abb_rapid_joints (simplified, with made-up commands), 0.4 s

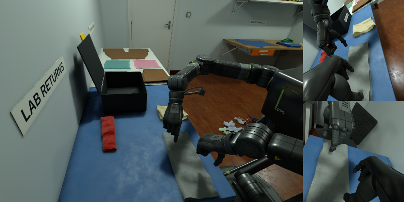R joints 102 31 -93 78 112 -55 -22, 586 -55 98, -9 6 -99, 43 90 2, 38, tips 14 10 124, 15 83 126, 6 43 74, -10 40 66, -21 39 60. L joints 117 41 -111 103 111 -41 -11, 503 74 97, -4 -4 -100, -43 90 -1, 38, tips 14 -10 125, 15 -83 126, 6 -43 74, -10 -40 66, -21 -39 60. Torso joints 187. Base. Camera 812 411 577, -19 -82 -53, -98 19 5
T_ROB_R: MoveAbsJ [102.4,30.8,-93.4,77.7,111.8,-54.9,-21.8], v10, fine, tool0;
T_ROB_R: g_MoveTo 37.9;
T_ROB_R: Set_thumb [14.4,10.2,124.5];
T_ROB_R: Set_index [14.9,82.8,125.8];
T_ROB_R: Set_middle [6.1,43.3,74.1];
T_ROB_R: Set_ring [-10.1,40.4,66.1];
T_ROB_R: Set_little [-21.1,39.0,59.6];
T_ROB_L: MoveAbsJ [116.7,40.7,-111.5,102.7,111.0,-40.8,-10.9], v10, fine, tool0;
T_ROB_L: g_MoveTo 37.7;
T_ROB_L: Set_thumb [14.5,-10.3,124.8];
T_ROB_L: Set_index [14.6,-82.5,125.8];
T_ROB_L: Set_middle [6.2,-43.4,74.5];
T_ROB_L: Set_ring [-9.6,-40.0,66.3];
T_ROB_L: Set_little [-21.5,-38.9,59.8];
Set_torso [186.9];
Set_base [0.0,0.0,0.0];

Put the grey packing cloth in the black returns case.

T_ROB_R: MoveAbsJ [98.7,23.8,-90.4,67.7,115.7,-60.7,-35.3], v100, fine, tool0;
T_ROB_R: g_MoveTo 38.1;
T_ROB_R: Set_thumb [14.6,10.6,124.5];
T_ROB_R: Set_index [15.0,82.1,125.9];
T_ROB_R: Set_middle [6.0,43.2,74.1];
T_ROB_R: Set_ring [-10.2,40.4,66.2];
T_ROB_R: Set_little [-20.7,38.9,59.6];
T_ROB_L: MoveAbsJ [111.3,36.5,-107.6,97.5,114.8,-43.8,-23.3], v80, fine, tool0;
T_ROB_L: g_MoveTo 38.1;
T_ROB_L: Set_thumb [14.6,-9.9,124.8];
T_ROB_L: Set_index [14.6,-82.8,125.8];
T_ROB_L: Set_middle [6.2,-43.5,73.8];
T_ROB_L: Set_ring [-9.6,-40.0,66.4];
T_ROB_L: Set_little [-20.6,-38.7,59.3];
Set_base [0.0,-0.2,0.0];
